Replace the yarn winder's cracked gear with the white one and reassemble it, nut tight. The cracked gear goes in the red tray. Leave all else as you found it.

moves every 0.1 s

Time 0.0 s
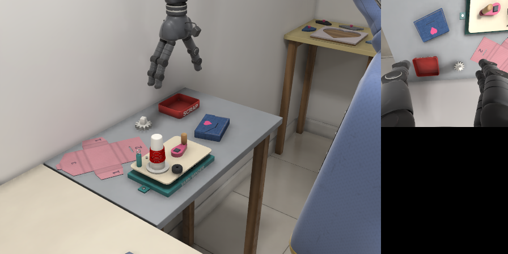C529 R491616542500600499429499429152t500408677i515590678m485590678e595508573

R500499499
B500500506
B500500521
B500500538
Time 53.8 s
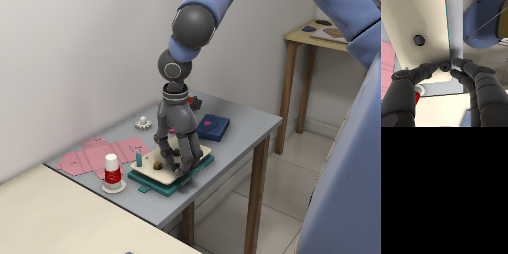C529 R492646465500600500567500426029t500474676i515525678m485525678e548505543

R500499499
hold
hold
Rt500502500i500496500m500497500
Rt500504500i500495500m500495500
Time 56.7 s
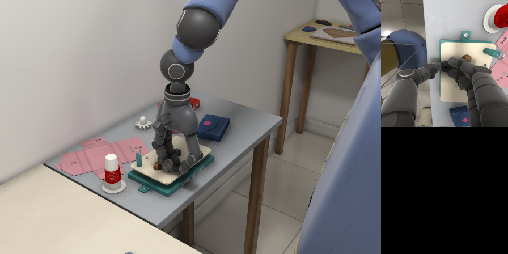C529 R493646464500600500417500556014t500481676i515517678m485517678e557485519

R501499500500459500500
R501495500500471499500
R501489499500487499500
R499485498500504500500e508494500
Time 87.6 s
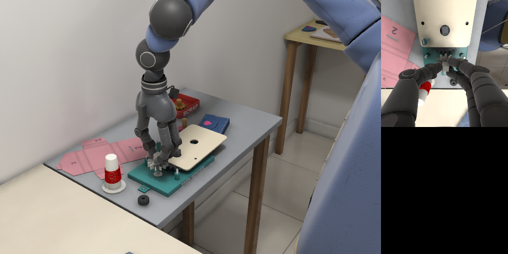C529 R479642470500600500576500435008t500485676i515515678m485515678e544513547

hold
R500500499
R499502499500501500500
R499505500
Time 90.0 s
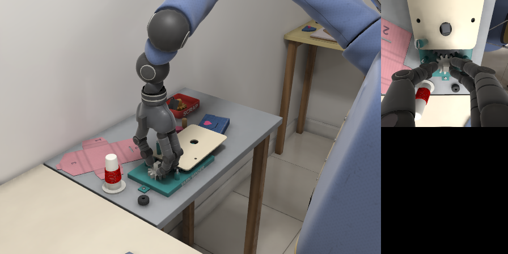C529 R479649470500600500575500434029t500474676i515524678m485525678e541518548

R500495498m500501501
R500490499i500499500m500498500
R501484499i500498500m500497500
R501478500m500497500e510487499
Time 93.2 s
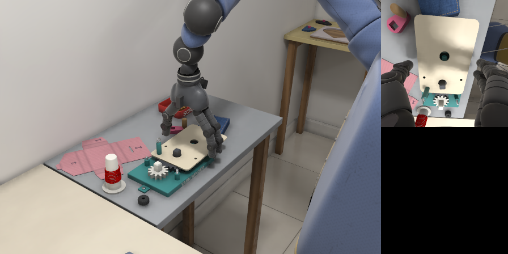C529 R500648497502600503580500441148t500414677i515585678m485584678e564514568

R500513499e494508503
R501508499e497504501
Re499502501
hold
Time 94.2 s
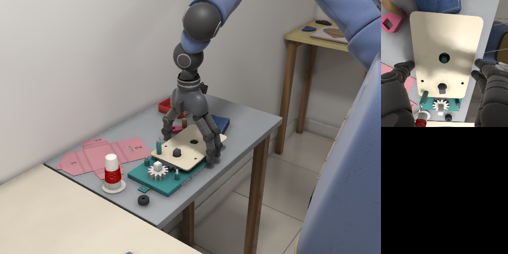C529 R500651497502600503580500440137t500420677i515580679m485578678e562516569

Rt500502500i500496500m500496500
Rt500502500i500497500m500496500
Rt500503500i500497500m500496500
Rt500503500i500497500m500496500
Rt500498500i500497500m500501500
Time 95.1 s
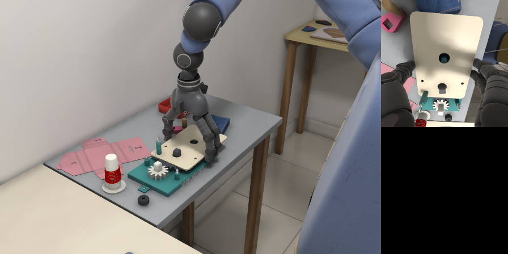C529 R500651497502600503580500440127t500423677i515573679m485573678e562516569

R500498499t500519501i500488501m500486501
R500493499i500488501
R500486499t500516502i500487501m500486501
R500481498
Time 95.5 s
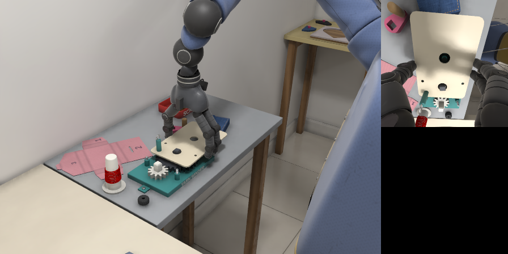C529 R500648497502600503580500440125t500424677i515572679m485572678e563515569

R499480497
R495483491
R489486484500500501500
R484492477499500501500e486497485
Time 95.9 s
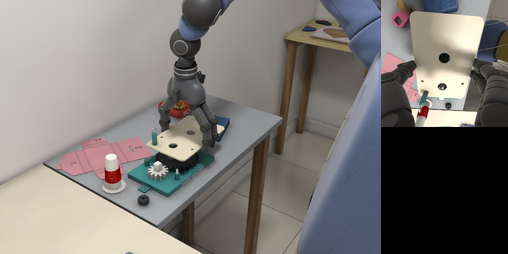C529 R497642493501600502580500440125t500424677i515571679m485571678e564512566

R481497473e481500483
R481500472499500501500e479504484
R483502475e480506487
R488505482499500501500e485507493
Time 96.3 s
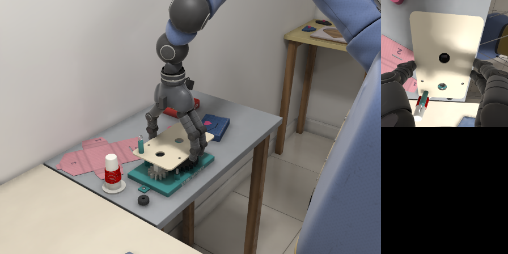C529 R489642482501600501580500440125t500424677i515571679m485571678e555512558

R493508489499500501500e489508498
R497506495e495506501
hold
hold
hold
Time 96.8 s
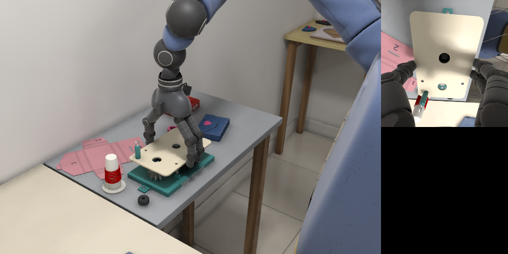C529 R488645481500600500580500440125t500424677i515571679m485571678e552513557

hold
R501500499500500501500
R502501499
R502504499
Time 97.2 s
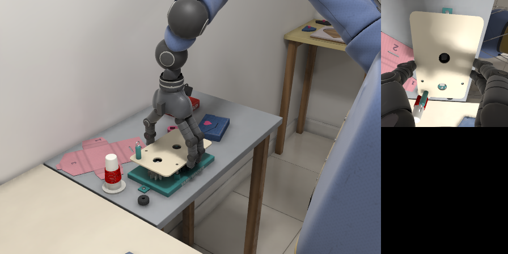C529 R488645481499600500580501440125t500424677i515571679m485571678e552514558

R501506499
R500508499
R500509499
R501509499
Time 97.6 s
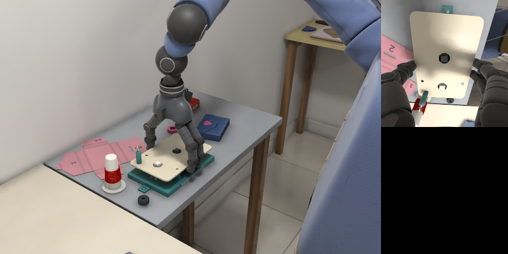C529 R488649481499600500580501440125t500424677i515571679m485571678e551516558

R501507499
R500504499
hold
hold
hold
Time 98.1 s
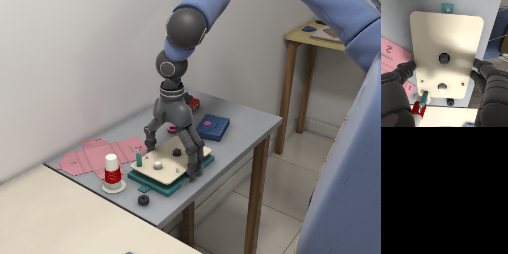C529 R488651481499600500580501440126t500424677i515572679m485572678e549518559

hold
Rt500509501i500495501m500494501
Rt500501500i500500501m500500501
Rt500498500i500501500m500501500
Rt500497500i500502500m500502500
Rt500496500i500503500m500503500
Rt500493500i500508500m500509500
Rt500493500i500509500m500510500
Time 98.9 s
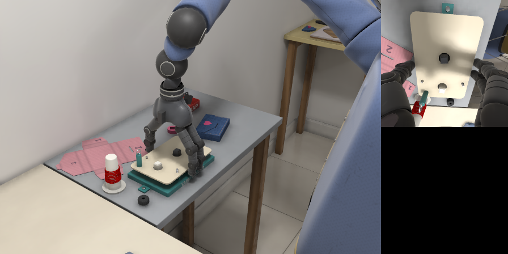C529 R488651481499600500580501440137t500418676i515577679m485577678e550518559

Rt500496500i500507499
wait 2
Ri500501500
hold
R501494498
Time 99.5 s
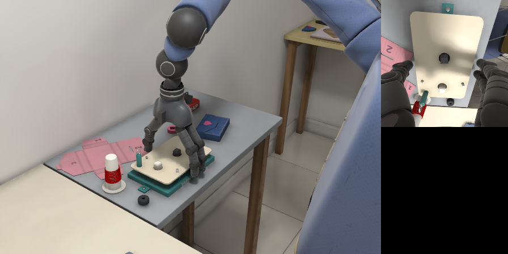C529 R488651481499600500580501440148t500414676i515585678m485585678e550518559

R501484498
R500479499
R500482499e508489499
R500488499
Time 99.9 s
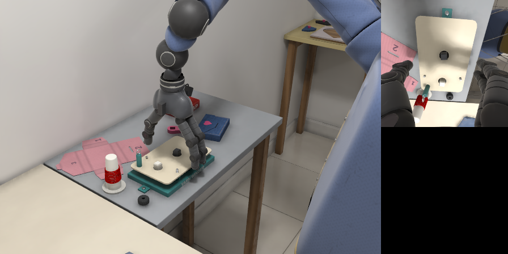C529 R489645481499600500580501440149t500414676i515585678m485584678e553514558

hold
R500498499
hold
hold
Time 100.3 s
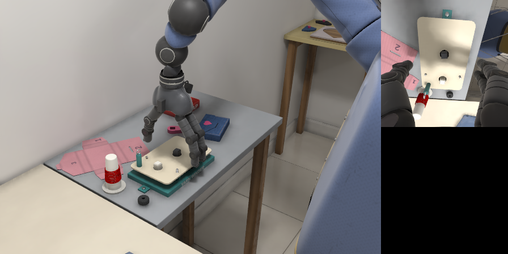C529 R488643481499600500580501440149t500414676i515585678m485584678e553512558

R500491499t500509500i500491500m500492500
R500483498t500513500i500488500m500488500
R498475494500502500500t500511500i500488500m500489500
R495472488500505500500t500507500i500489500m500489500
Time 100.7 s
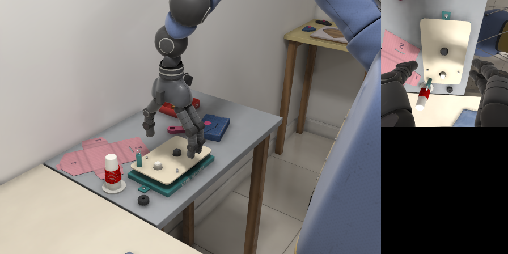C529 R488636479499600500579501439123t500426677i515572678m485572678e556510557

R490475478500509500500t500504500i500488500m500489500e495489482
R486481467500514500500t500505500i500488500m500489500e485493475
R481489458500518500500t500506500i500488500m500489500e475499469
R478494453500520500500t500508500i500488500m500488500
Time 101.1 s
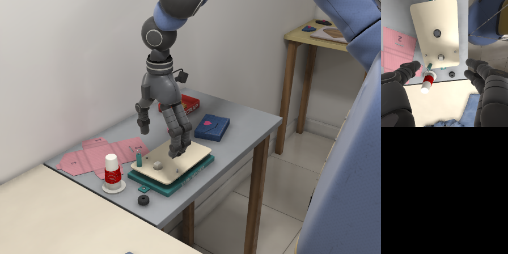C529 R481629465499600500564501423103t500433677i515557678m485559678e550506547

R478500451500520500500t500509500i500488500m500488500
R479504453500519500500t500509500i500488500m500488500
R484514462500516500500t500509500i500488500m500488500
R488523472500512500500t500509500i500488500m500488500e474518481
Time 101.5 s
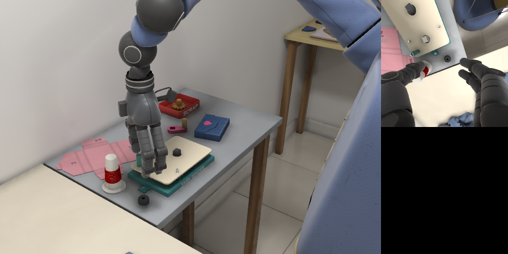C529 R473633448500600501542500409077t500444677i515543678m485544678e536511533

R494530485499506501500t500509500i500488500m500488500e480519492
R498531494499502501500t500511500i500488500m500488500
R501526499t500512500i500488500m500488500
R501520500t500512500i500495500m500494500
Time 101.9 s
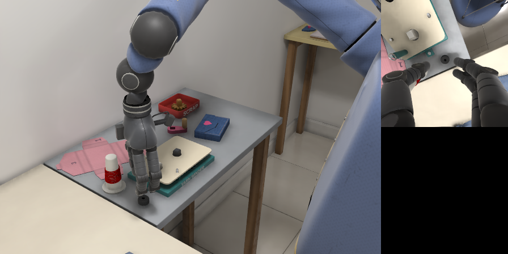C529 R472645446500600500538500408049t500457677i515528678m485530678e529518531

R501510499t500512500i500496500m500494500
Rt500512500i500498500
Rt500502499i500497499
Rt500505498i500494498m500494498
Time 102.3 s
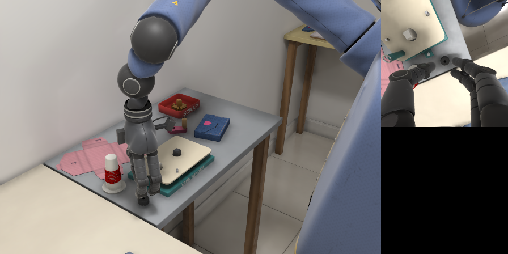C529 R472647445500600500538500408036t500467676i515525678m485526678e528520531

Rt500502500i500499500m500499500
Rt500508499i500497500m500496499
Rt500511497i500494498m500493498
Rt500501501i500502501m500502501
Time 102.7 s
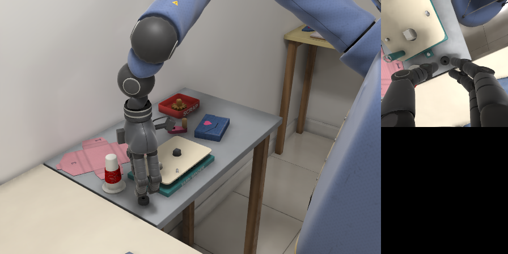C529 R472647446500600500538500408021t500477674i515520676m485520677e528520531

R500500499t500498502i500504501m500505501
R500505500t500496502
R500510500
R500516500
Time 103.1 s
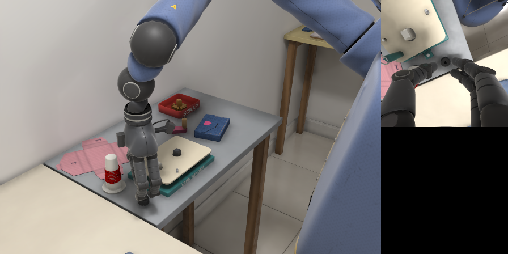C529 R471650446500600500538500408030t500473677i515525678m485526678e527522531

R500519500501500499500
R500517500
R500512499e496506499
R501506499
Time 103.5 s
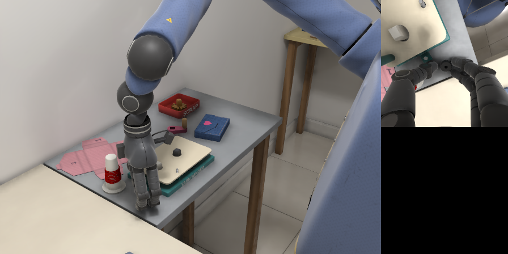C529 R471657446501600500538500408030t500473677i515525678m485526678e524526531

hold
hold
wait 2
Rt500504500i500496500m500497500
Rt500505500m500496500
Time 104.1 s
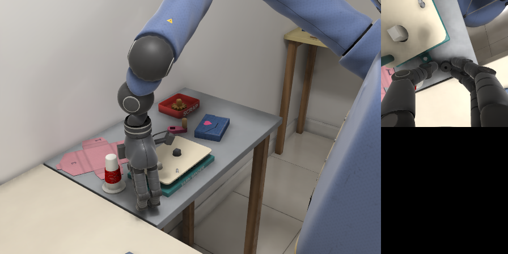C529 R471657446500600500538500408029t500474676i515525678m485525678e524526531

Rt500505500i500495500
Rt500505500i500495500m500496500
Rt500505500i500495500m500496500
Rt500505500i500495500m500496500
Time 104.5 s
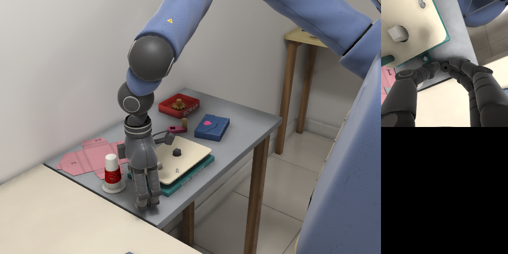C529 R471657446500600501538500408018t500479677i515520678m485521678e524526530

Rt500499500i500501500m500496500
Rt500504499i500497499m500498500
Rt500509496i500493497m500495498
Rt500515494i500489496m500491496
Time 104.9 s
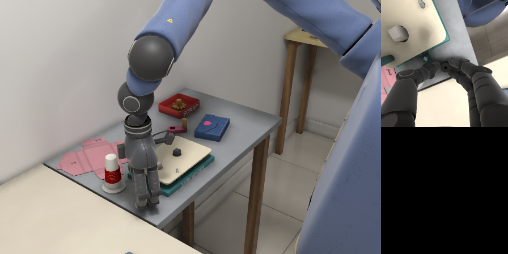C529 R471657446500600501538500408016t500481677i515518678m485519678e524526530

R500499499t500515494i500489496m500490496
R500493499i500489496
R501485499500498500500t500513495
R503478501500488500500
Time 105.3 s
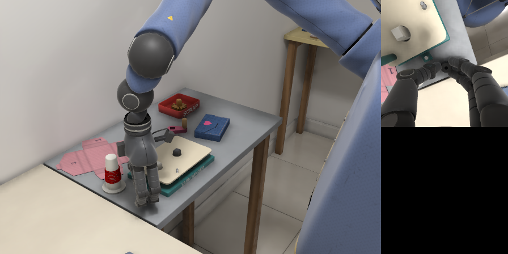C529 R471654446501600500539500408014t500482676i515518678m485519677e525524531

R505476503500477500500
R507480505500468500500e516478500
R508485506500462500500e516478499
R508489506500459499500e514481499
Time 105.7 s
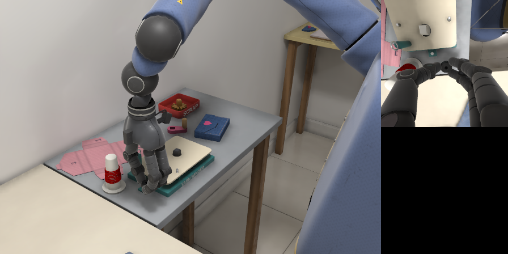C529 R474646448500600500574501433014t500482676i515518678m485519677e532515531

R508492506500459499500e513484500
R508494507500459499500e513485500
R508494506500459500500e513485499
R509494506500459500500e513485499
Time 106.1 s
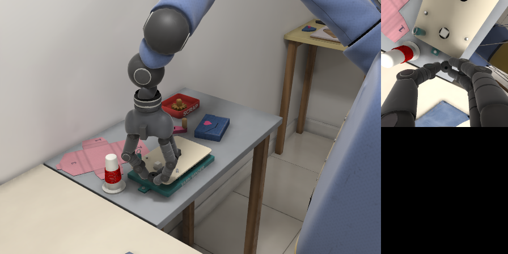C529 R477643451500600500599500487014t500482676i515518678m485519677e537507530

R509495506500459499500e512486499
R508496506500459499500e511487498
R508497506500459500500e512487498
R508497506500459500500e512487498
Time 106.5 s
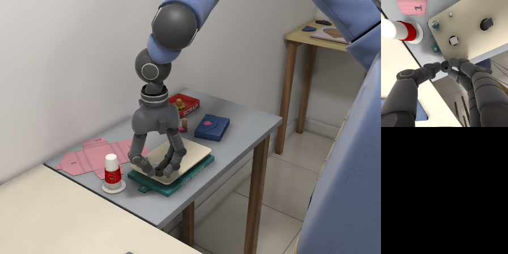C529 R481642454500600500589500546014t500482676i515518678m485519677e543501529

R508497506500459499500e512488498
R508497506500459499500e511488497
R508497506500459500500e511489498
R508497507500459500500e512488497
